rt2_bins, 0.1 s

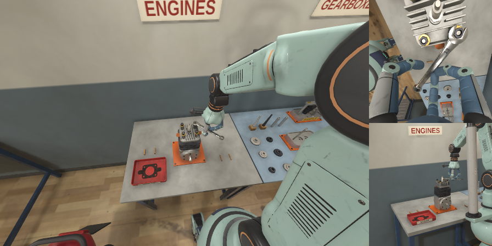R 388 31 259, -3 4 -100, 72 -69 -5, 21, tips 0 -23 139, 6 15 136, -7 14 136. Base. Head -8 50. Camera 50 197 744, 64 -9 -77, -14 -99 0

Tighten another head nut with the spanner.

0 126 131 127 128 129 115 240 128 128 128 128 128 128 128 128 128 128 128 128 128 128
